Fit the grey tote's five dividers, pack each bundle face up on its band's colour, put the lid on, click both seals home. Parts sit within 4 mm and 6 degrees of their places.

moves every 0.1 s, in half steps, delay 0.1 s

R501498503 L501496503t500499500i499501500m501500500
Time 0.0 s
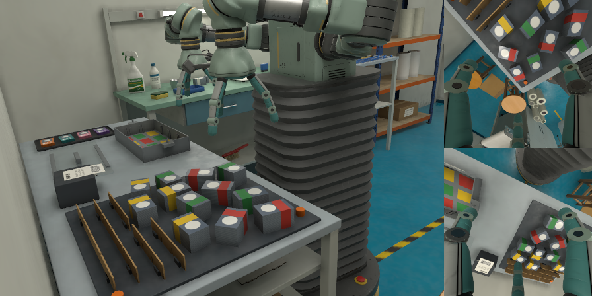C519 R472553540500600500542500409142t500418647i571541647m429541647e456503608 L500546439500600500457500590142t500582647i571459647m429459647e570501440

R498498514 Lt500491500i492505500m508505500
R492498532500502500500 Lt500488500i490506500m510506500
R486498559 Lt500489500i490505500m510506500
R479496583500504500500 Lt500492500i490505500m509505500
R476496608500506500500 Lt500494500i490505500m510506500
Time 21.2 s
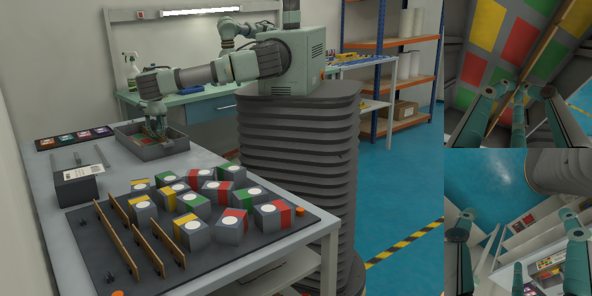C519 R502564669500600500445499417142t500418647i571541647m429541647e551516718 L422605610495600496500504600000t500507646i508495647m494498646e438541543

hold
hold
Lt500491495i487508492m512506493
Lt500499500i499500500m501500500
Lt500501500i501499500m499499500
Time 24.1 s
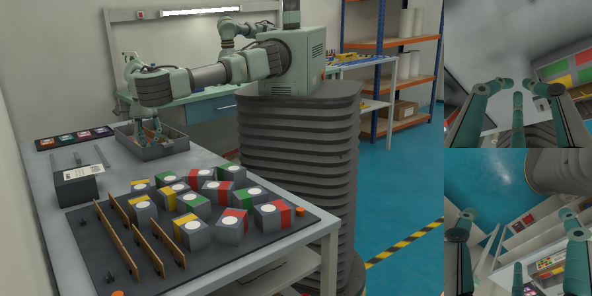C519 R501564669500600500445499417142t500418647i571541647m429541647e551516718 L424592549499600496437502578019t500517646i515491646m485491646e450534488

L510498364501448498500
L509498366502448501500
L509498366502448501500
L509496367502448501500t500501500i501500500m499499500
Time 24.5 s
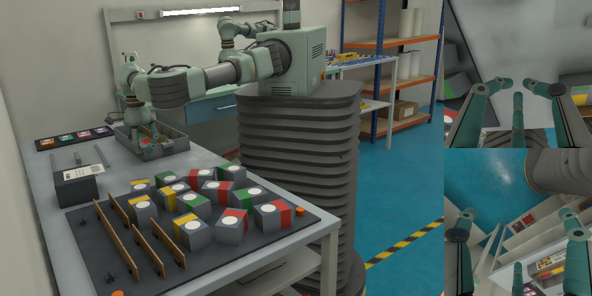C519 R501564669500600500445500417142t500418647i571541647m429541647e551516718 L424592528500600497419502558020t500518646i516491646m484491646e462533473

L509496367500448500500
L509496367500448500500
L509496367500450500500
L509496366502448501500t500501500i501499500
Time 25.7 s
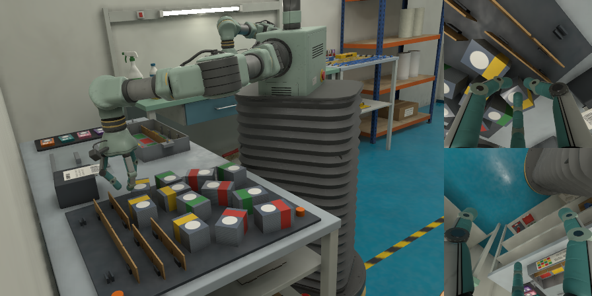C519 R501564669500600500445500417142t500418647i571541647m429541647e551516718 L426592464501600500402501480023t500520646i517490646m483490646e494524451

L511496348499458502500e503504497
L512498356499462502500
L511502366499466502500
L508512391499472502500
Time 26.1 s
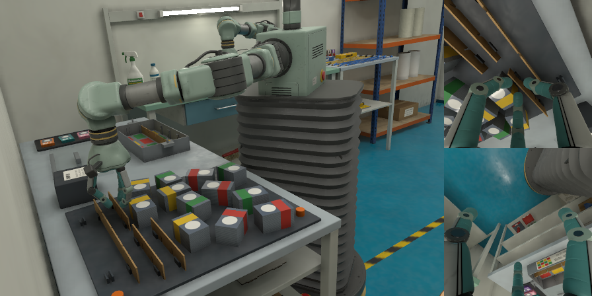C519 R501564669500600500445500417142t500418647i571541647m429541647e551516718 L427592441501600500409501458023t500520646i517490646m483490646e496524450

L508524422499480502500
L504526453499488502500
hold
hold
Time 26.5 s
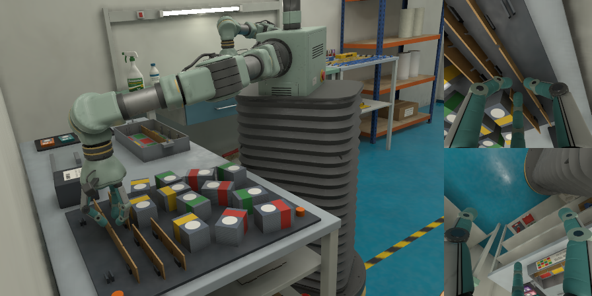C519 R501564669500600500445500417142t500418647i571541647m429541647e551516718 L427596429500600501414500448023t500520646i517490646m483490646e494526451

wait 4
L504496502
L505496504
hold
hold
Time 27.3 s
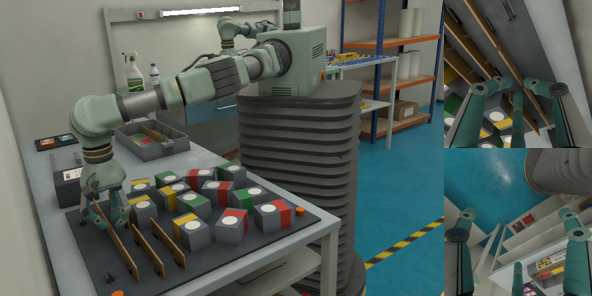C519 R501564669500600500445500417142t500418647i571541647m429541647e551516718 L427596428500600500415500448023t500520646i517490646m483490646e493526451

hold
hold
L502504501
L502512501
L502524501
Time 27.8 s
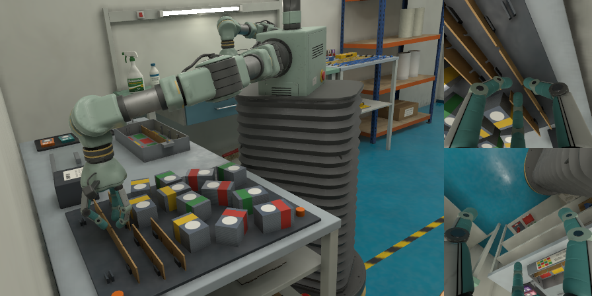C519 R501564669500600500445500417142t500418647i571541647m429541647e551516718 L428597428500600500415500448023t500520646i517490646m483490646e494526451

L502532501
L502534501
L502530501t500496500i497502500m503502500
L502520501i496502500m504502500
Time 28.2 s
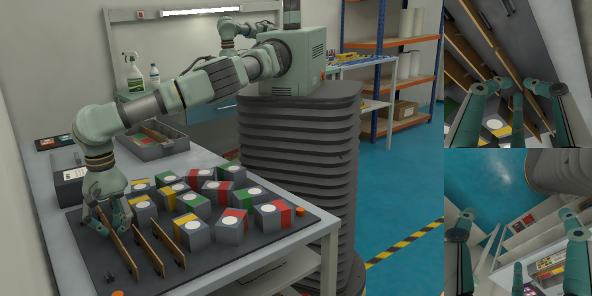C519 R501564669500600500445500417142t500418647i571541647m429541647e551516718 L428601428500600500415500448023t500520646i517490646m483490646e493527452

L502512501t500495500i496502500m504502500
L502504501t500496500i496502500m504502500
Lt500496500i496502500m504503500
Lt500496500i496502500m504503500
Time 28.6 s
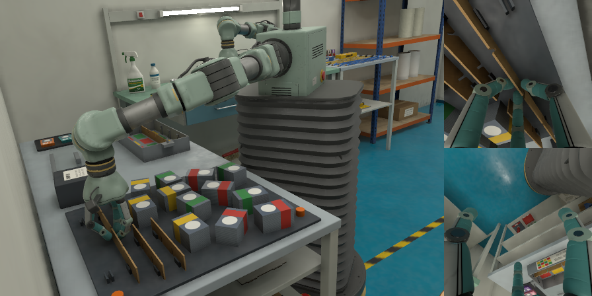C519 R501564669500600500445500417142t500418647i571541647m429541647e551516718 L427604428500600500415500448012t500514646i513492646m488493647e492527452

Lt500496500i496503500m504503500
Lt500495500i496503500m505503500
Lt500501500i496503500m500500499
Li495503499m499500499
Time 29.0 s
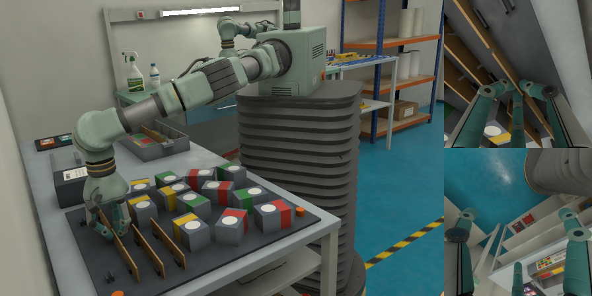C519 R501564669500600500445500417142t500418647i571541647m429541647e551516718 L427604428500600500415500448005t500511647i509494647m492495648e492527452

Lt500495498i496503498m505504498
Lt500487495i488507492m514509493
Lt500481490i481511485m522513485
Lt500480489i479513483m522514483
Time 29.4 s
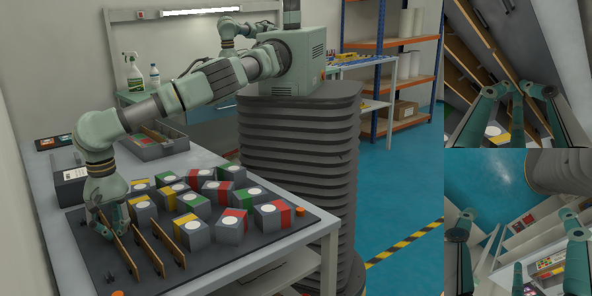C519 R501564669500600500445500417142t500418647i571541647m429541647e551516718 L427604428500600500415500448000t500510647i506496646m494496647e492527452

Lt500481488m522514483
L504494502t500481489
L504478502
L503458503
L501434516
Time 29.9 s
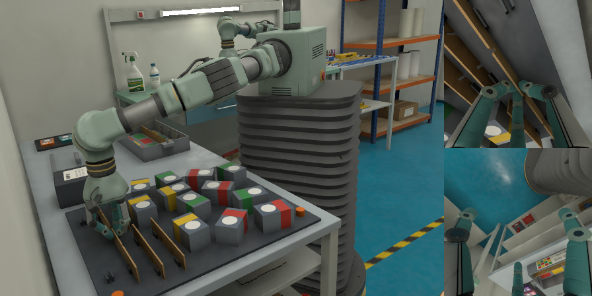C519 R501564669500600500445500417142t500418647i571541647m429541647e551516718 L427604428500600500415500448000t500509647i505496646m495496646e492527452

L499418535
L496412566
L490416597e516492494
L486430621e507492499
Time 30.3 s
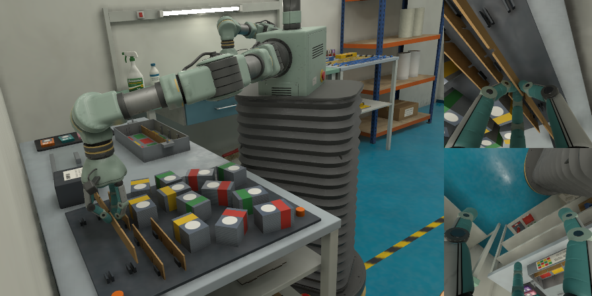C519 R501564669500600500445500417142t500418647i571541647m429541647e551516718 L427594432500600500415500448000t500509647i505496646m495496646e495524451

L485444636e497500501
L485460643e484502506
L485472647
L484482649502500501500
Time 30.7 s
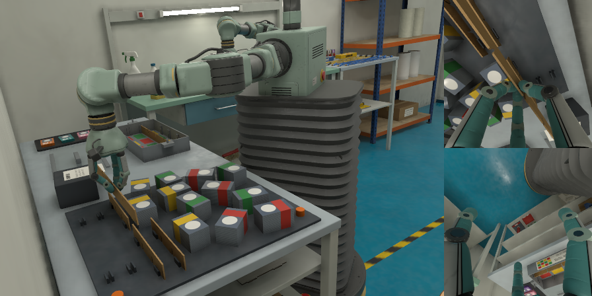C519 R501564669500600500445500417142t500418647i571541647m429541647e551516718 L425584452500600500415500448000t500509647i505496646m495496646e496524451

L485490652
L485494652
L485498652501498503500
L485498652
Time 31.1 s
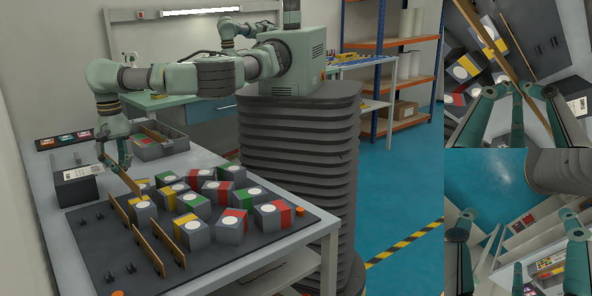C519 R501564669500600500445500417142t500418647i571541647m429541647e551516718 L422583475499600500415499448000t500509647i505496646m495496646e490525453

L485498652
L485496652
L485496652
L485496652502500501500
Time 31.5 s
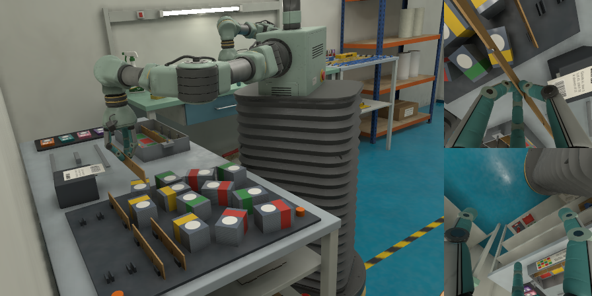C519 R501564669500600500445500417142t500418647i571541647m429541647e551516718 L420583498498600500415499447000t500509647i505496646m495496646e480528458

L485496652e408520570
L485496652
L485496652501500503500
L485496652
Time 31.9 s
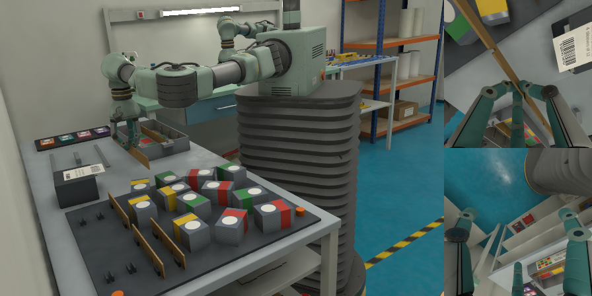C519 R501564669500600500445500417142t500418647i571541647m429541647e551516718 L418583521498600501415499447000t500509647i505496646m495496646e466531469

L485496652
L485496652
L485496652501500503500
L486498650
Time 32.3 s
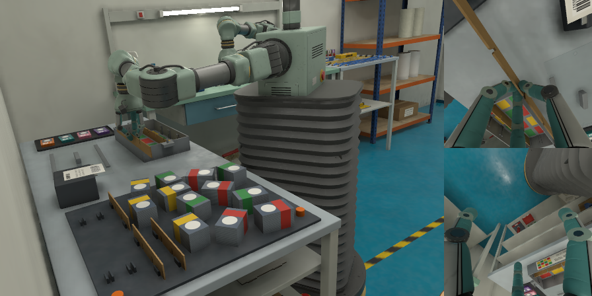C519 R501564669500600500445500417142t500418647i571541647m429541647e551516718 L415582544497600501415498447000t500509647i505496646m495496646e453534484

L486498650
L486496650
L483496651
L483496651
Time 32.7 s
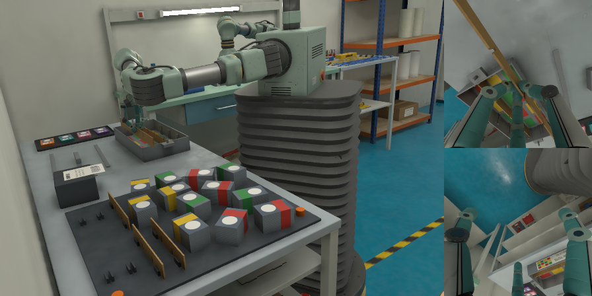C519 R501564669500600500445500417142t500418647i571541647m429541647e551516718 L413583567496600501415498447000t500509647i505496646m495496646e443535503

L484498649501500503500
L486502639
L488508625
L493520591
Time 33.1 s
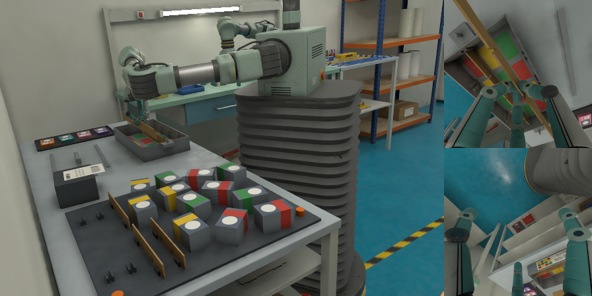C519 R501564669500600500445500417142t500418647i571541647m429541647e551516718 L410583590496600501415497447000t500509647i505496646m495496646e438535524

L495528559
L498524528
L499514511
hold
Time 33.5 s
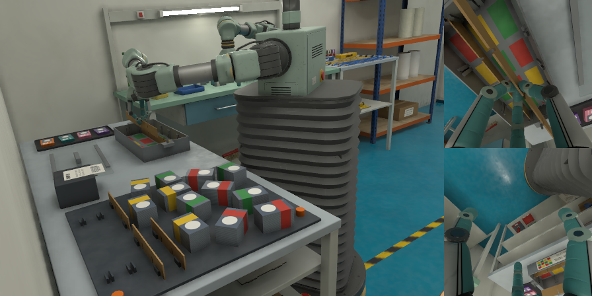C519 R502564669500600500445499417142t500418647i571541647m429541647e551516718 L409586602496600501415497447000t500509647i505496646m495496646e437537536

hold
L503498499
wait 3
L502498496
L503498495
hold
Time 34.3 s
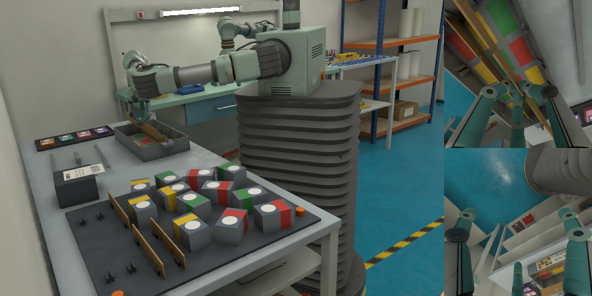C519 R502564669500600500445499417142t500418647i571541647m429541647e551516718 L409587603495600501415497447000t500509647i505496646m495496646e437538537

L502498496
hold
hold
L501508498
L501516498501500503500
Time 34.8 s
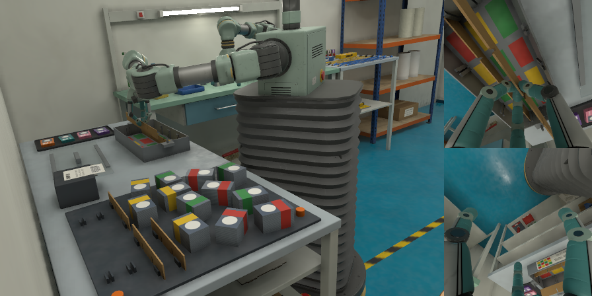C519 R501564669500600500445499417142t500418647i571541647m429541647e551516718 L409587602495600501415497447000t500509647i505496646m495496646e437538536

L501524498
L501522498
L504516495
L505508494
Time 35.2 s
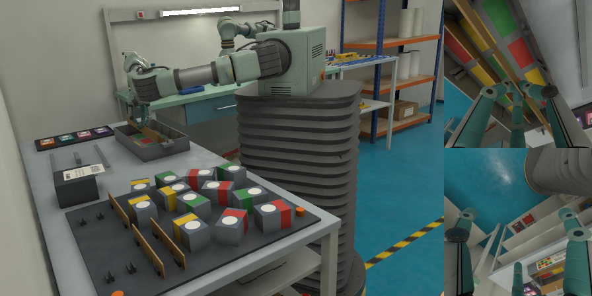C519 R501564669500600500445499417142t500418647i571541647m429541647e551516718 L409591602494600502415496447000t500509647i505496646m495496646e437540536

L505504494
L504504495
L503506497
L501508498498500499500
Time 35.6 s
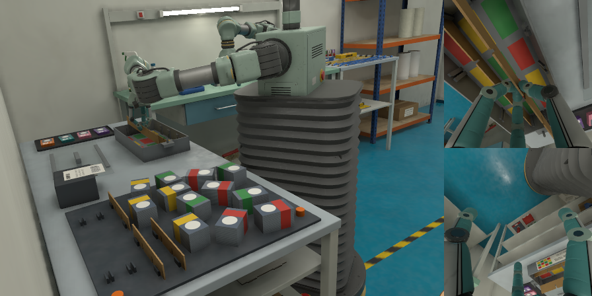C519 R501564669500600500445499417142t500418647i571541647m429541647e551516718 L409592602494600502415496447000t500509647i505496646m495496646e437541535

L500510500496500498500
L499512502495500497500
L501518503
L502524501
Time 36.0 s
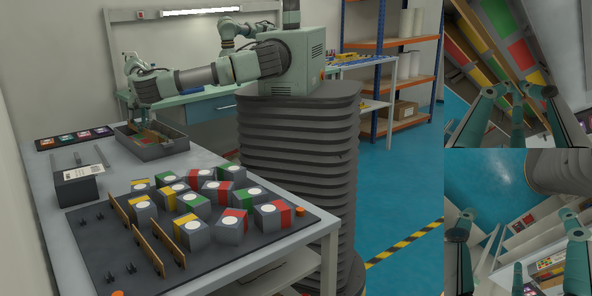C519 R502564669500600500445499417142t500418647i571541647m429541647e551516718 L409594602495600500415496447000t500509647i505496646m495496646e437541536

L500532500
L501538498
L501540498
L503540499
